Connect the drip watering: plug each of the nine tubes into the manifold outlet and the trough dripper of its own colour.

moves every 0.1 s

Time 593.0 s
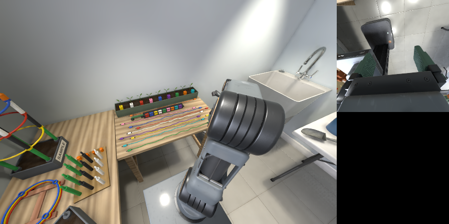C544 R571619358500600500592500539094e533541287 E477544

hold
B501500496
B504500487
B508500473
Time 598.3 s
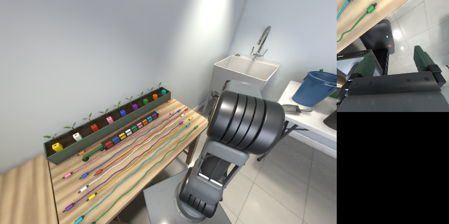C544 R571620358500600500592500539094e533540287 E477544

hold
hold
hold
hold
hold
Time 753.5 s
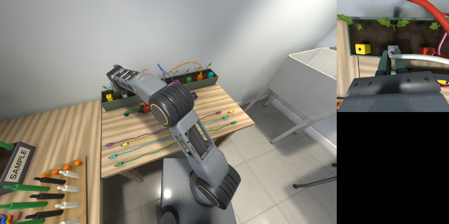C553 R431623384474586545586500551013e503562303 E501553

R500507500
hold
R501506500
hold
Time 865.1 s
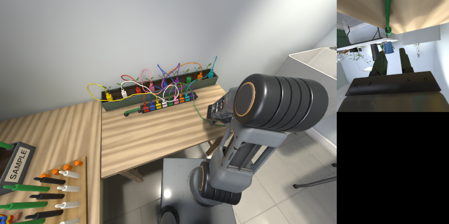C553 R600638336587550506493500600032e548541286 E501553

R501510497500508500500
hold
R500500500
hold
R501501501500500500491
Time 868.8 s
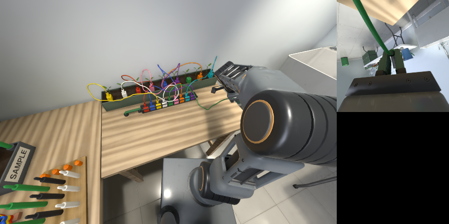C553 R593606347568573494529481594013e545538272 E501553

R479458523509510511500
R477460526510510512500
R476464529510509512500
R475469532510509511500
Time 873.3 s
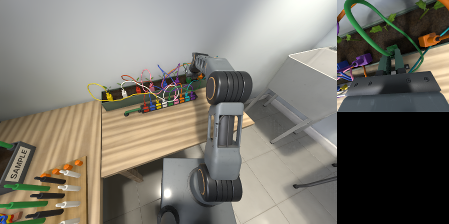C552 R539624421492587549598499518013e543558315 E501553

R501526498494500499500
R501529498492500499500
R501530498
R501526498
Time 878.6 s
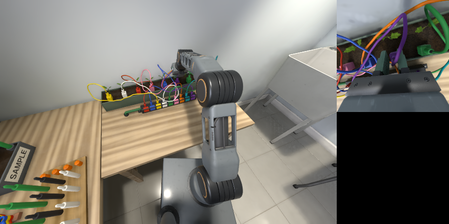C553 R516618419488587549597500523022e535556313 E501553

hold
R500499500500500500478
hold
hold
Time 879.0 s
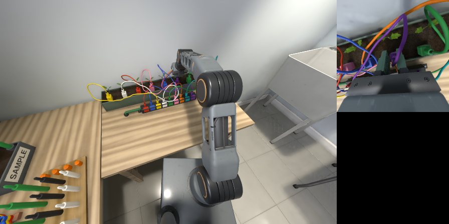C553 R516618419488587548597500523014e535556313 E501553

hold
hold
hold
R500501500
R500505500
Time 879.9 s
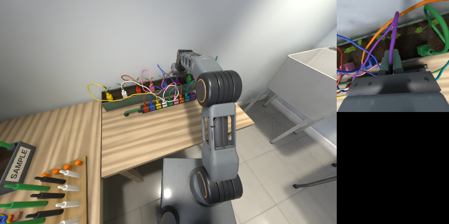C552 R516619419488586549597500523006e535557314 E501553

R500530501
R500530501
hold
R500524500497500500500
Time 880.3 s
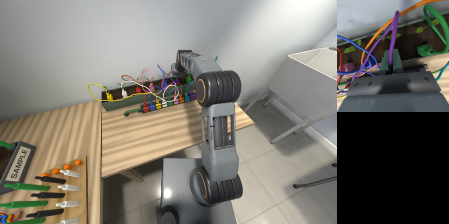C552 R516619420488586549597500523006e535557315 E501553

R500517500498500500500
R500509500499500500500
R500503500
R500501500
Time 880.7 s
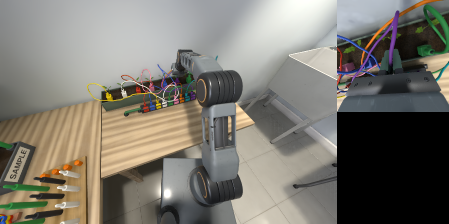C553 R516618419488587549597500523006e535556313 E501553

hold
R500501500500500500500
hold
hold
R501501500500500500526
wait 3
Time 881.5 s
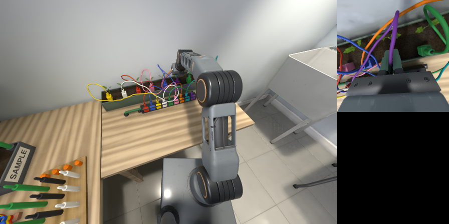C553 R516619419488587549597500523006e535556313 E501553

hold
hold
hold
hold
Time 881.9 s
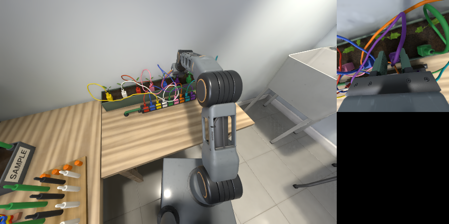C553 R517619419488587548597500523032e535556313 E501553

R500498499
R501492493
R503484485
R506475476
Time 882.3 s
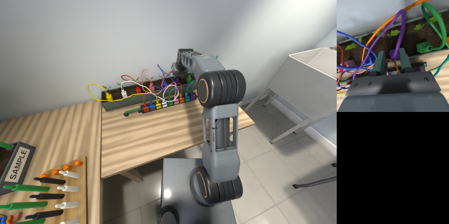C553 R517616416488587549597500523032e536554310 E501553

R508470471
R509467465
R510467461
R511467458
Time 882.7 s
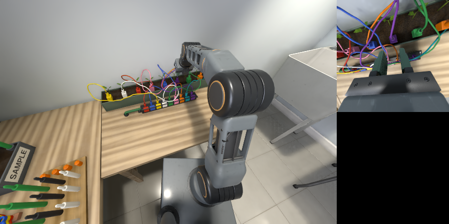C553 R520603402488586549597500523032e538545295 E501553

R512469457
R511475460
R511480464
R510486470
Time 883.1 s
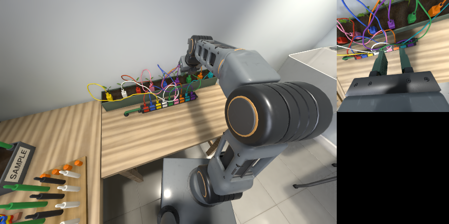C553 R525592385488586549597500523032e541539277 E501553

R508490477
R505495487
hold
R500501500
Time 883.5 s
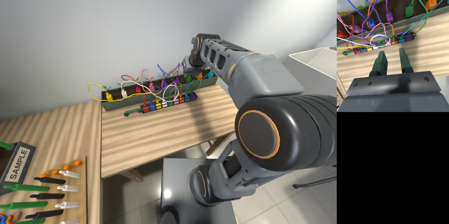C553 R527589379488586549597500523032e542538271 E501553

hold
hold
hold
hold
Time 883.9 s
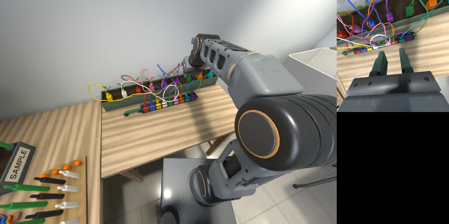C553 R527589379488587549597500523032e542538271 E501553

hold
hold
hold
hold
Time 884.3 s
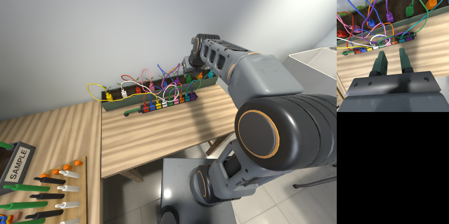C553 R527589379488587549597500523032e542538271 E501553

done
